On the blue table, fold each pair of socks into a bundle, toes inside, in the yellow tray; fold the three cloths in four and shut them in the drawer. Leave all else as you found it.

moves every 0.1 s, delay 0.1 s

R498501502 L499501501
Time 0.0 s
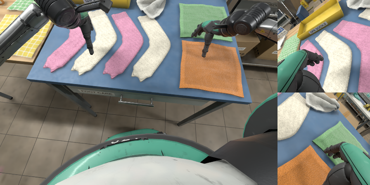C567 R570607355500600501480499598096t515488623i521606624m504606625r487607622l472604602e621547262 L456590341500600500520500402096t515512623i521394624m504394625r487393622l472396602e397566264 E489559

E502490
E508465
E515435
E520416
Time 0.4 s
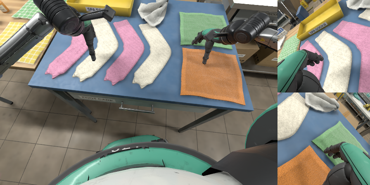C558 R575610350500600501484499599096t515488623i521606624m504606625r487607622l472604602e622549255 L461593340499600500516500401096t515512623i521394624m504394625r487393622l472396602e399568265 E491550

E519418
E514443
hold
hold
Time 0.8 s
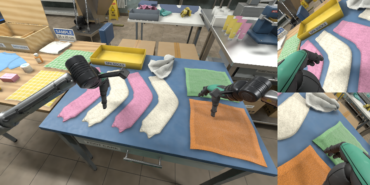C544 R581614342500600501490499599096t515488623i521606624m504606625r487607622l472604602e623553245 L467597339499600500510500401096t515512623i521394624m504394625r487393622l472396602e400573268 E494536

L498502501
hold
hold
hold
R498496503t500502501i500498501m500498500r500498500l500499501
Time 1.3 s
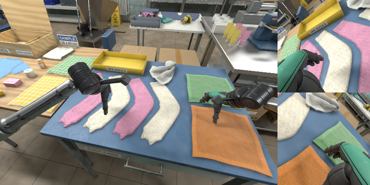C544 R581614342500600501490499599096t515488623i521606624m504606625r487607622l472604602e623554244 L467598339500600500510500401096t515512623i521394624m504394625r487393622l472396602e400573268 E494536

R498488504t500507501i500493501m500492500r500492500l500495503
R497480504t500511501i500489501m500488500r500488500l500492504e504483499
R497474503t500513500i500487500m500488500r500488500l501492504e504484497
R497469503t500512500i500489500m500488500r500488500l501492504e504481497
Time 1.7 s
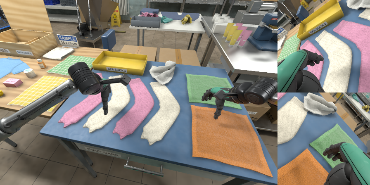C544 R581604342500600501490499600075t515502624i521591625m504593625r488593622l472596607e624549244 L467598339499600500510500401096t515512623i521394624m504394625r487393622l472396602e400573268 E494536

R497466504t500505500i500498500m500498500r500494500l500494503e503482498
R497468504t501519500i500491500m500493500r500495500l500494502e501496497
R497474503t500503500i500497500m500496500e500509495
R498481503t500512499i500494500
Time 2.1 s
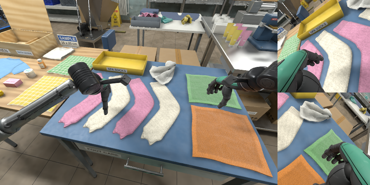C544 R581591342500600501490499599057t516513625i521584626m504586625r488586622l473586610e625542245 L467598339500600500510500401096t515512623i521394624m504394625r487393622l472396602e400573268 E494536

R498487504t499494500i500501500l499503499
R498495503
Ri500502500
Rl499503499
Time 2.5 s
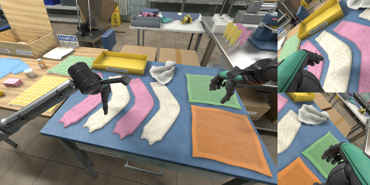C544 R581589342500600501490499600062t514509625i521585626m504585625r488586622l473586610e625542245 L467598339500600500510500401096t515512623i521394624m504394625r487393622l472396602e400573268 E494536

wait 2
Rl500503499
R496501504
R496501505
R496501505
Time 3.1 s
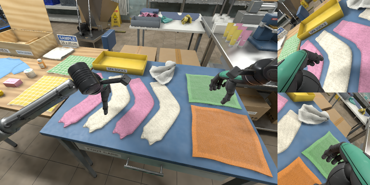C544 R581589342500600501490499600062t514509625i521585626m504585625r488586622l473586610e625540245 L467598339499600500510500401096t515512623i521394624m504394625r487393622l472396602e400573268 E494536

hold
hold
hold
B500501497
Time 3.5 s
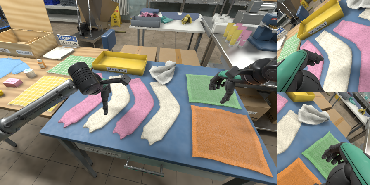C544 R581589343500600501490499600062t514509625i521585626m504585625r488586622l473586610e625540246 L467598339499600500510500401096t515512623i521394624m504394625r487393622l472396602e400573268 E494536

B500503489
B501506478
B502509466
B503512454
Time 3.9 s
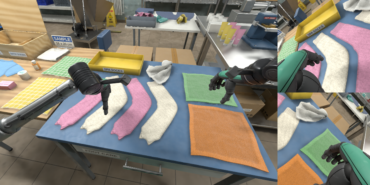C544 R582589342500600501490499599062t514509625i521585626m504585625r488586622l473586610e627540244 L468598339500600499510499401096t515512623i521394624m504394625r487393622l472396602e402573267 E494536

R501501501 B503515445
R504500497 B504516435
B505517428
B507518423
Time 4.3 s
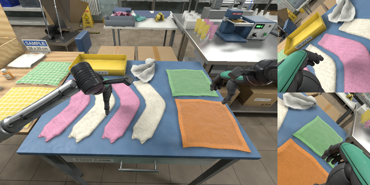C544 R583589342500600501490499600062t514509625i521585626m504585625r488586622l473586610e627544243 L470598338499600500510500401096t515512623i521394624m504394625r487393622l472396602e404573268 E494536

B507519421
B506520421
B505520422
R501499499 B505519425
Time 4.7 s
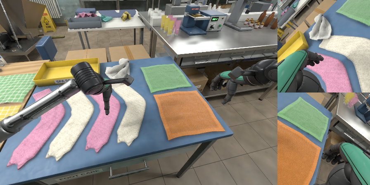C544 R583589342500600501490499600062t514509625i521585626m504585625r488586622l473586610e628544243 L470598338500600499510499401096t515512623i521394624m504394625r487393622l472396602e404573267 E494536

B505517430
B504516438
B503514446
B503512454
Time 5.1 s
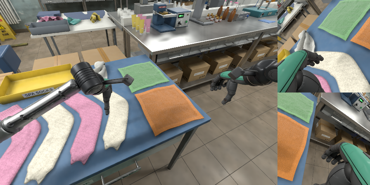C545 R584590340500600500490500600062t514509625i521585626m504585625r488586622l473586610e628545240 L470598336500600499510499401096t515512623i521394624m504394625r487393622l472396602e404573261 E494536

B503510464
B501506478
hold
R501500493
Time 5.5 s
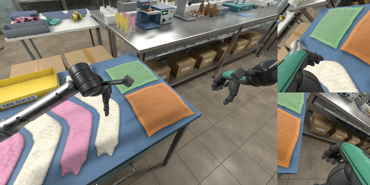C544 R584588339500600501491499600062t514509625i521585626m504585625r488586622l473586610e628549237 L470597335500600500510500401096t515512623i521394624m504394625r487393622l472396602e404573263 E494536

R501501495
R501501494499499500500
hold
hold
